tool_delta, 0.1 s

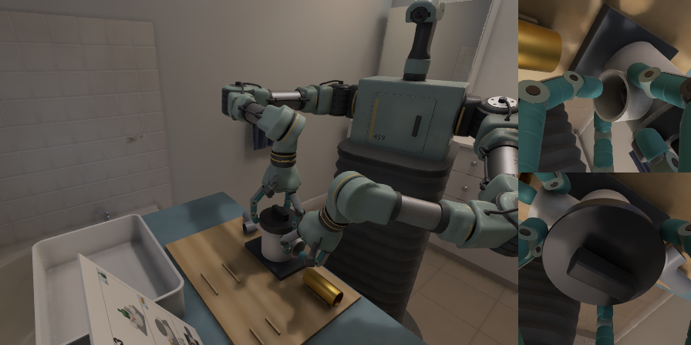R 63 392 610, 0 100 -1, -60 1 80, 104, tips 0 -61 146, 51 30 147, -52 30 146. L 110 444 546, -30 86 40, -95 -25 -18, 33, tips 0 31 146, 9 -6 140, -26 -17 146. Base. Camera 525, 1 40 92, 100 -3 0

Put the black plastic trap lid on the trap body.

R500500500500500500511t500496500i506503500m494503500 L500500500500500500484t501483494i498502499m514523491 B500500500
